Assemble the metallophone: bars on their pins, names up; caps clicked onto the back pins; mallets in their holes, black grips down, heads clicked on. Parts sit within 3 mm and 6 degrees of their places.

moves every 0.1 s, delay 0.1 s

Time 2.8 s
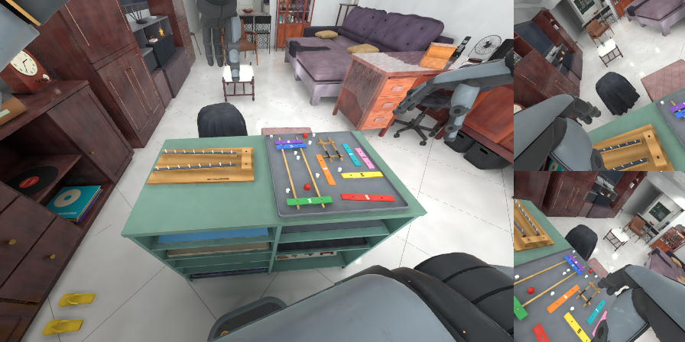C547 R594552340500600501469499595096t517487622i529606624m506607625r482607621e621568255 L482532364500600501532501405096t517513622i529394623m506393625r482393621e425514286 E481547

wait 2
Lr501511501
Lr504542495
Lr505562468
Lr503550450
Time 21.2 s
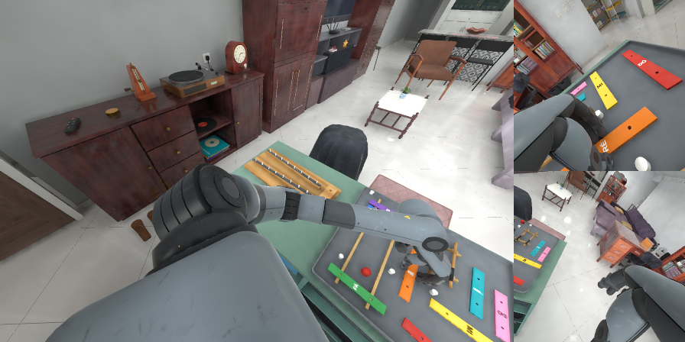C546 R619553154501600500589499546096t517487622i529606623m506607625r482607621e541568114 L620651287500600500428500570023t517475624i525435625m506436625r487460567e517604320 E562546

Li499505500m500501500
L500500500i500501500m500502499
Lt501492498i500502499m500503498r500500498
L500500500r500500497
L500500500t501492498i500504499m500504499r500500497
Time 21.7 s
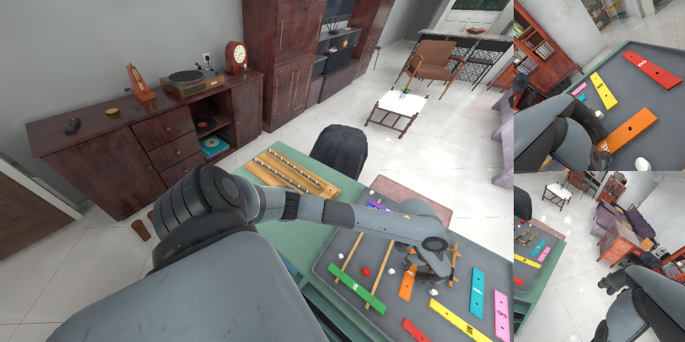C546 R619553154501600500589499546096t517487622i529606623m506607625r482607621e541568114 L620650287500600500428501570017t517472624i525438625m506438625r487460566e517604320 E562546

L500500500t500494499r500500497
Lt500494499i500503499m500504499
L500500500t500493498r500500497
Lt500492498i500502499m500504498
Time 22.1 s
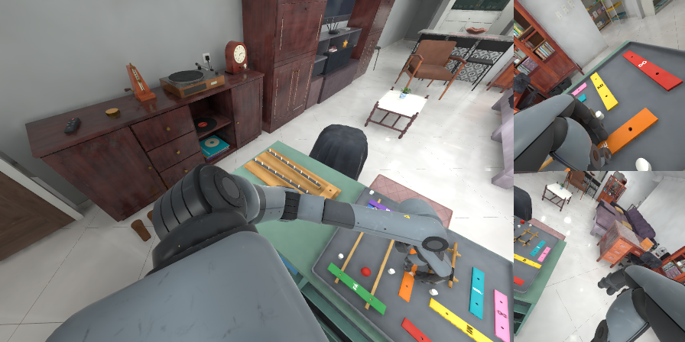C546 R619553154501600500589499546096t517487622i529606623m506607625r482607621e541568114 L620650287500600500428501570010t517468623i525442624m506440624r487460562e517604320 E562546

L500499500t500491497i500502499m500505498r500499498
Lt501490497i500503499r500499498
L500498500t501489497m500506498r500499498
L500497500r500499498
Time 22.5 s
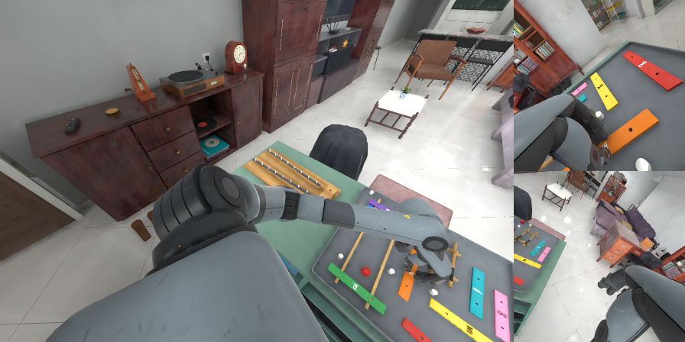C546 R619553154501600500589499546096t517487622i529606623m506607625r482607621e540568114 L620650287500600500428501570010t517467623i525442624m506440625r487459559e516604320 E562546

L500494501
L500490501
L499484501
L496478504
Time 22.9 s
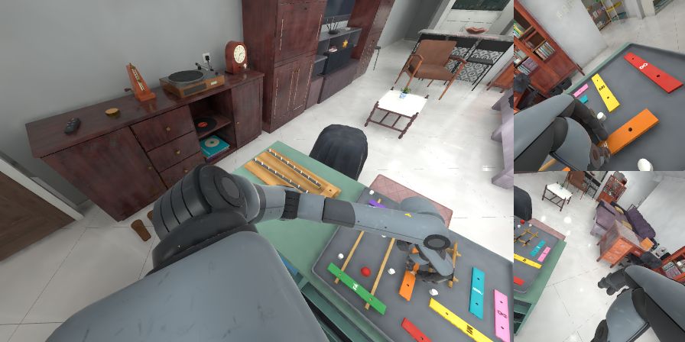C546 R619553154501600500589499546096t517487622i529606623m506607625r482607621e540568114 L620648288500600500428501569009t517466623i525442624m506439625r487458558e517604321 E562546

L488476514
L479477525
L469483537
L461490546
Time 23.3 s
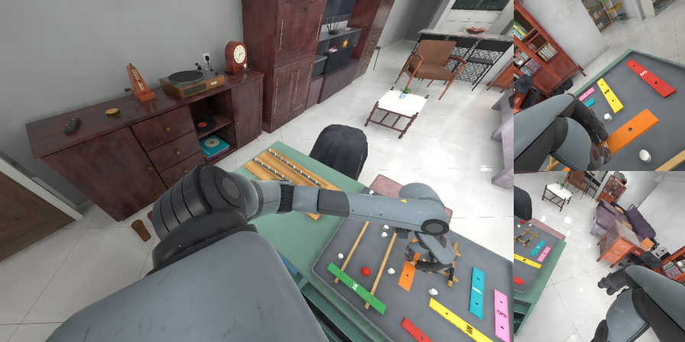C546 R619553154501600500589499546096t517487622i529606623m506607625r482607621e540568114 L615638294501600500428501569009t517466623i525442624m506439625r487458558e512603327 E562546

L457495551
L456497553
L456497553500501501500
L456498553
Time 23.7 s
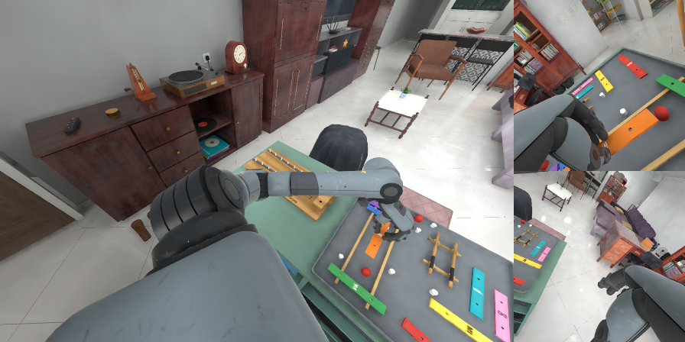C546 R619553154501600500589499546096t517487622i529606623m506607625r482607621e541568114 L597634315501600500428501569009t517466623i525442624m506439625r487458557e494602337 E562546

L455498552
L455498552
L456498553500501500500
L456498553
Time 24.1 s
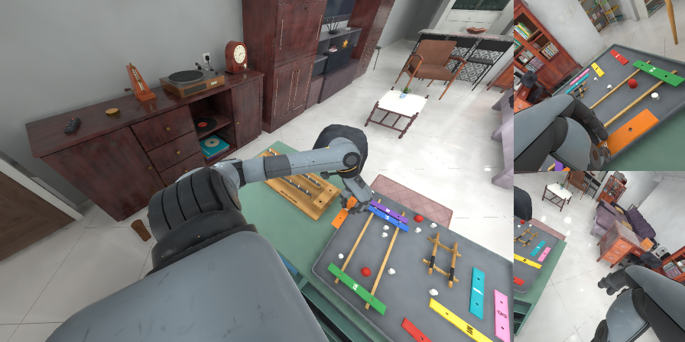C546 R619553154501600500589499546096t517487622i529606623m506607625r482607621e541568114 L576633340501600500429501570009t517466623i525442624m506439625r487458557e472596343 E562546

L456498553
L456497552
L456497552
L456498552500501501500
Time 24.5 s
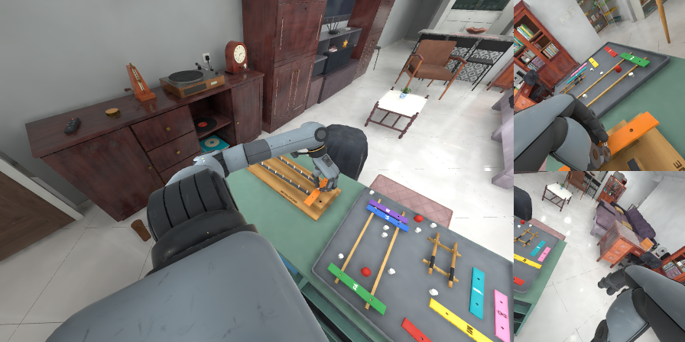C546 R619553154501600500589499546096t517487622i529606623m506607625r482607621e541568114 L556632364501600500429501571007t517465623i524445623m506438626r487458557e461590345 E562546

L457498552
L457497552
L457497552
L457497551
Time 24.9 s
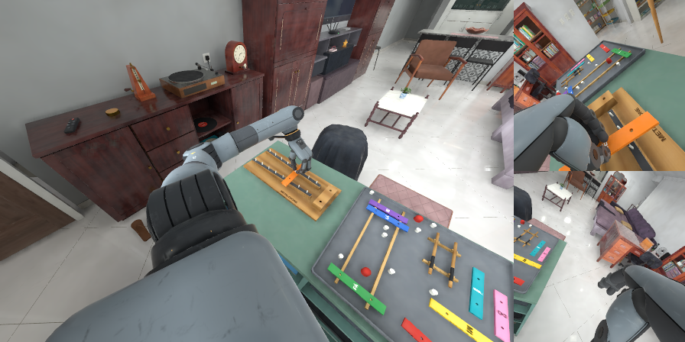C546 R619553154501600500589499546096t517487622i529606623m506607625r482607621e540568114 L537631387501600499430501571007t517465623i524445623m506438626r487458557e458585347 E562546

L459498549500501500500
L462499545
L469503538
L477508529
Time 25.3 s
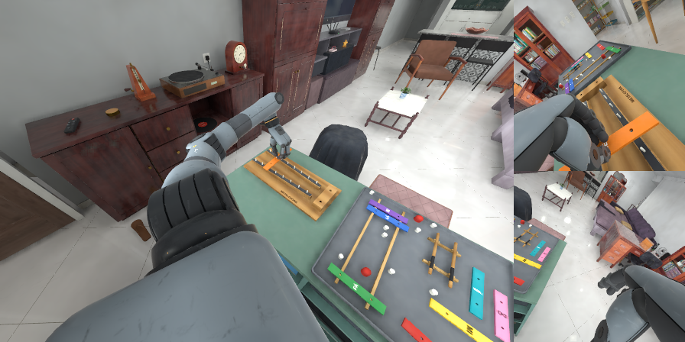C546 R619552154501600500589499546096t517487622i529606623m506607625r482607621e541568114 L520630407501600499430502572007t517465623i524445623m506438626r487458557e465579351 E562546

L487511516
L495512506
L499508502
hold
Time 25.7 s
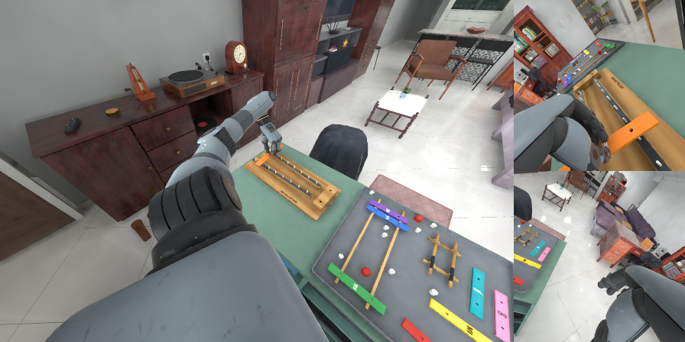C546 R619553154501600500589499546096t517487622i529606623m506607625r482607621e540568114 L515634413501600499430502572007t517465623i524445623m506438626r487458557e470578353 E562546

hold
hold
L500501500499500501500
L500502501498501502500
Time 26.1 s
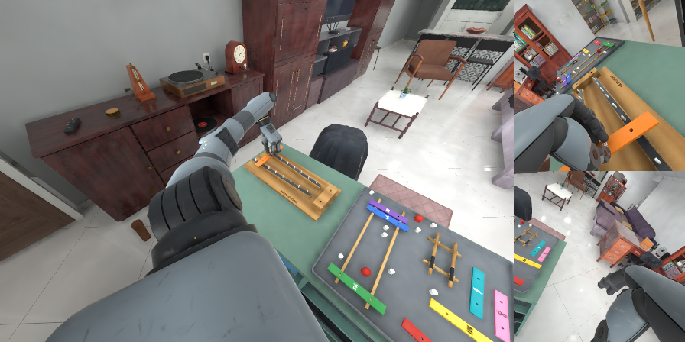C546 R619553154501600500589499546096t517487622i529606623m506607625r482607621e541568114 L515635414500600499430501572007t517465623i524445623m506438626r487458557e472578353 E562546

L501502501497501502500
L502502501497500502500
L501502501497500502500
L500502500496500502500
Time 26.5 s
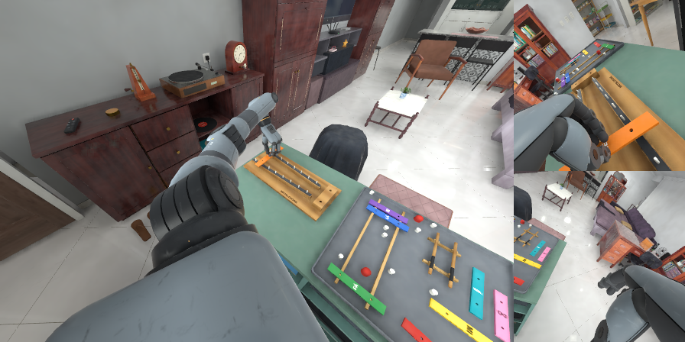C546 R619553154501600500589499546096t517487622i529606623m506607625r482607621e540568114 L515636414497600495431502572007t517465623i524445623m506438626r487458557e480575354 E562546

hold
L500500499499501501500e518488503
Le513491502
hold
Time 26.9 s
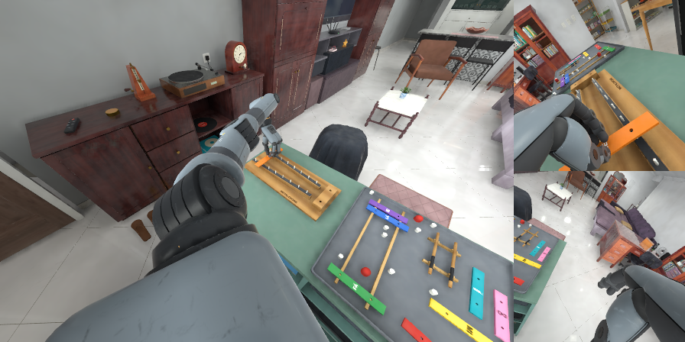C546 R619553154501600500589499546096t517487622i529606623m506607625r482607621e540568114 L515637414496599491431504573007t517465623i524445623m506438626r487458557e488571355 E562546

L500500500
hold
hold
L500496500e490502502
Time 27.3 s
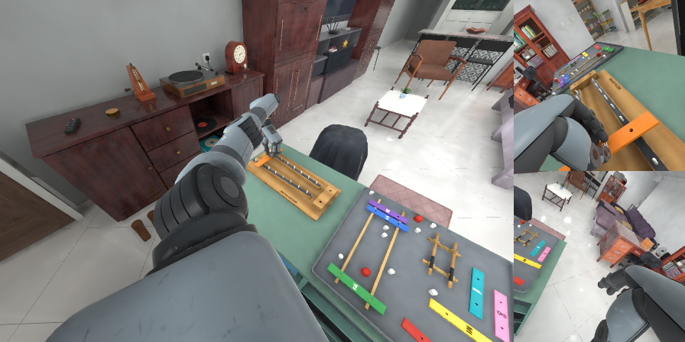C546 R619553154501600500589499546096t517487622i529606623m506607625r482607621e540569114 L515637414496600491431503573007t517465623i524445623m506438626r487458557e489571355 E562546

L500491500e482504501
L499488500e482503500
L500488500
L500489500
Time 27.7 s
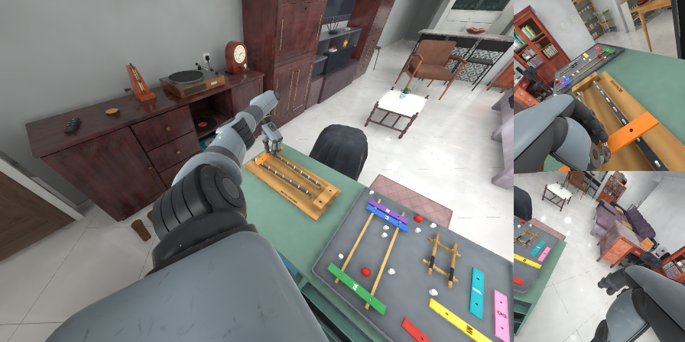C546 R619553154501600500589499546096t517487622i529606623m506607625r482607621e541568114 L515633414495600491432503573007t517465623i524445623m506438626r487458557e483572355 E562546

L500492499
L500496499
L500498500
hold
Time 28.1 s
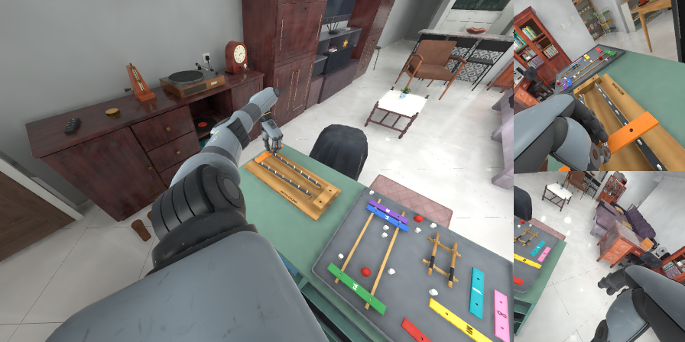C546 R619553154501600500589499546096t517487622i529606623m506607625r482607621e540568114 L515630414496600491431503573007t517465623i524445623m506438626r487458557e480572355 E562546

hold
L500505500499500500500
L499509501498499499500
L500508501
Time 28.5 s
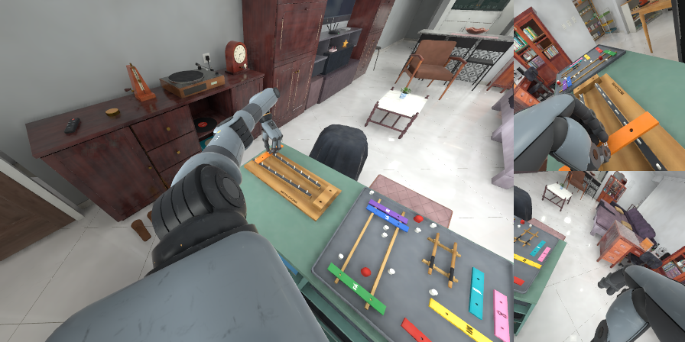C546 R619553154501600500589499546096t517487622i529606623m506607625r482607621e541568114 L515632414496599490431505572007t517465623i524445623m506438626r487458557e486570355 E562546

L500504499e523491501
Le517492501
hold
hold
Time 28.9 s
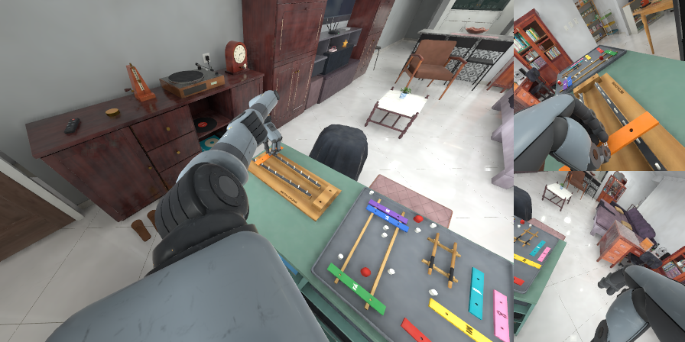C546 R619553154501600500589499546096t517487622i529606623m506607625r482607621e540568114 L514634414497599489431505572007t517465623i524445623m506438626r487458557e492567355 E562546

L500500500
hold
hold
L500496501e482509501
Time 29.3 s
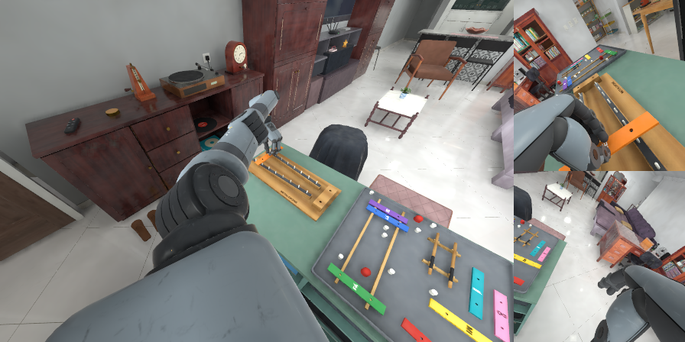C546 R619553154501600500589499546096t517487622i529606623m506607625r482607621e540568114 L515634414497599489431505572007t517465623i524445623m506438626r487458557e493567355 E562546

L500491500e468515502
L499488499e472508501
L499488499e483501502
L500489499e491499502
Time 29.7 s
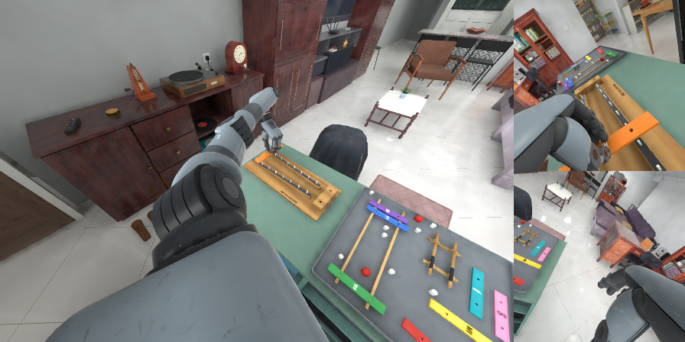C546 R619553154501600500589499546096t517487622i529606623m506607625r482607621e541568114 L515630414496599490431505572007t517465623i524445623m506438626r487458557e483571355 E562546

L501491500e495499501
hold
hold
hold
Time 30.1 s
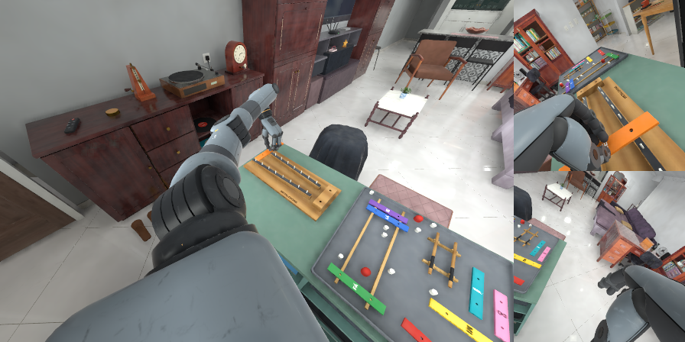C546 R619553154501600500589499546096t517487622i529606623m506607625r482607621e540568114 L515627414496599490431505572007t517465623i524445623m506438626r487458557e480570356 E562546

hold
L500504500499500500500
L500509500
L500510500
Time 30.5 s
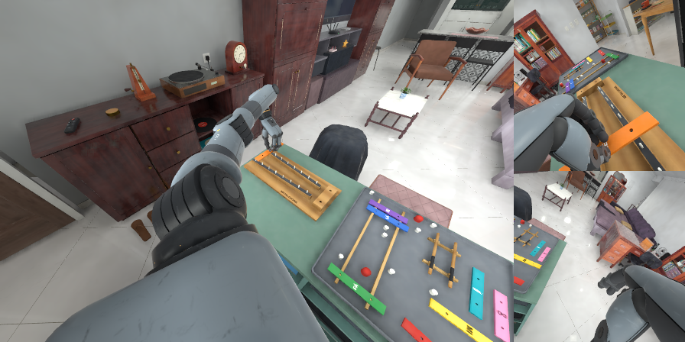C546 R619553154501600500589499546096t517487622i529606623m506607625r482607621e540568114 L515629414497599488431506572007t517465623i524445623m506438626r487458557e484569356 E562546

L499507500500501500500e525491500
L500504499e522490500
L501500499500500500500e509495501
hold
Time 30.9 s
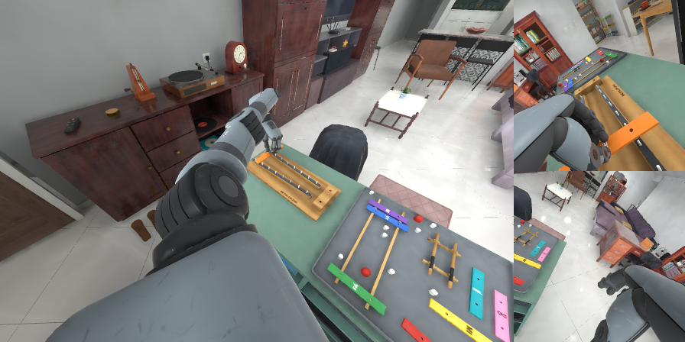C546 R619553154501600500589499546096t517487622i529606623m506607625r482607621e540568114 L514631413497599488431506572007t517465623i524445623m506438626r487458557e491567355 E562546

hold
L499496501e487506501
L500492500e475511501
L499489499e476507501
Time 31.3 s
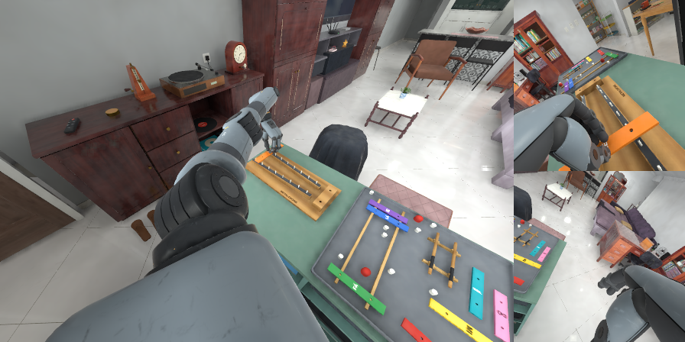C546 R619553154501600500589499546096t517487622i529606623m506607625r482607621e540568114 L514630414497599488431506572007t517465623i524445623m506438626r487458557e489568355 E562546

L499487499e484501502
L500489499e491499501
L500492500e496499501
L500496500
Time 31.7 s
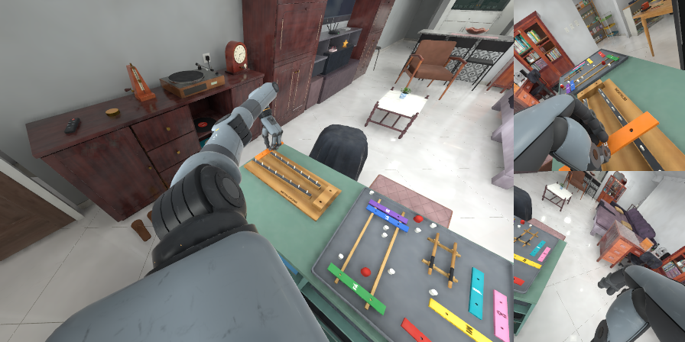C546 R619553154501600500589499546096t517487622i529606623m506607625r482607621e540569114 L514625414497599488431506572007t517465623i524445623m506438626r487458557e481569356 E562546

hold
hold
hold
hold
R500505500e500505500 L501505500e502505500
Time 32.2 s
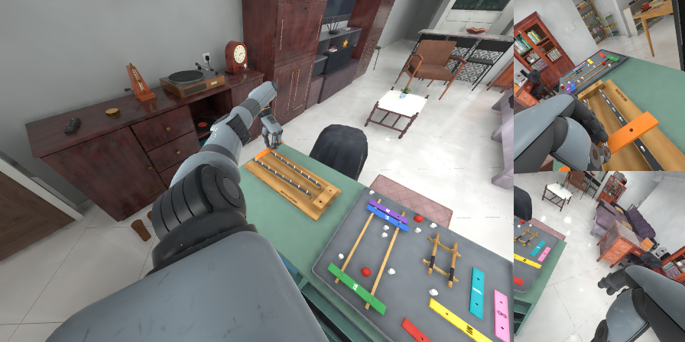C546 R619553154501600500589499546096t517487622i529606623m506607625r482607621e540568114 L514625414497599488431506572007t517465623i524445623m506438626r487458557e480569356 E562546

R500513500e500514500 L500513500e502513500
R500520500e499519500 L500520500e502518500
R500522500e498521500 L500522500e503519500
R500520499e499519500 L500519500e502518500
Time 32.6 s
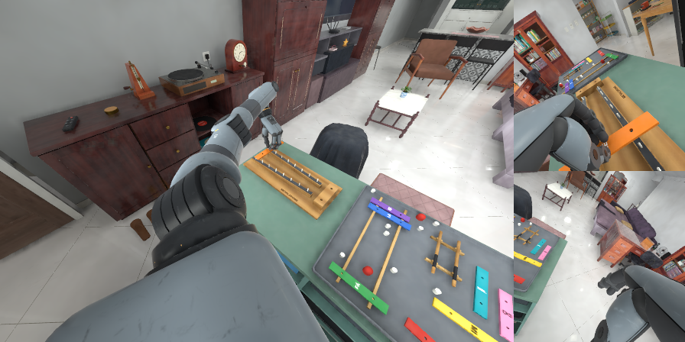C546 R619554154501600500589499546096t517487622i529606623m506607625r482607621e540569114 L514626414497599488431506572007t517465623i524445623m506438626r487458557e481570356 E562546

R500513499e502515500 L500512500e498516501
Le496510501
hold
hold
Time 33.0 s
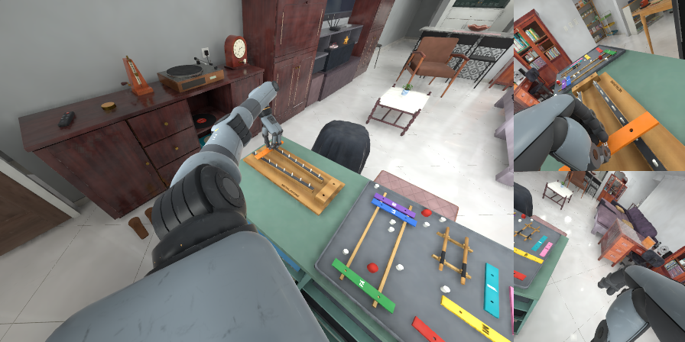C546 R619553154501600500589499546096t517487622i529606623m506607625r482607621e541568114 L514624414497599488431506572007t517465623i524445623m506438626r487458557e480569356 E562546

hold
R500501500 L500501499
L500502500
L500503500502500501500
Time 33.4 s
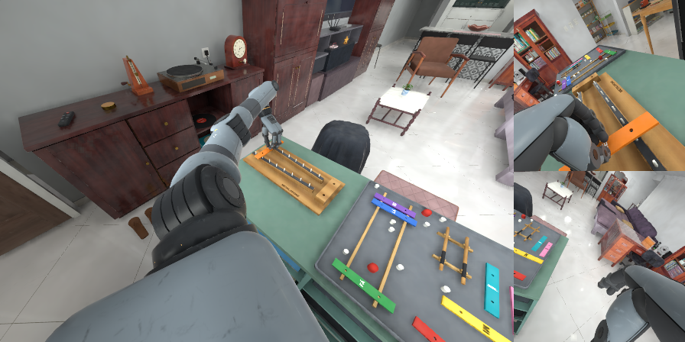C546 R619553154501600500589499546096t517487622i529606623m506607625r482607621e541568114 L514625413497599488431506572007t517465623i524445623m506438626r487458557e480569356 E562546

L501505500503500501500
L500506500
L500506500
L500508500
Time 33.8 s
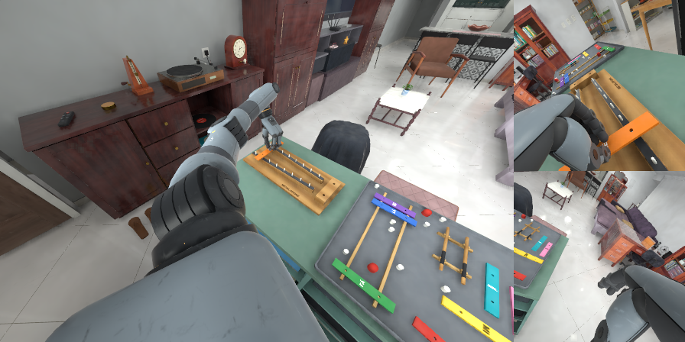C546 R619553154501600500589499546096t517487622i529606623m506607625r482607621e541569114 L515627414496600491431504572007t517465623i524445623m506438626r487458557e478571355 E562546

L500509500
L501508499
L500506499
L499504500
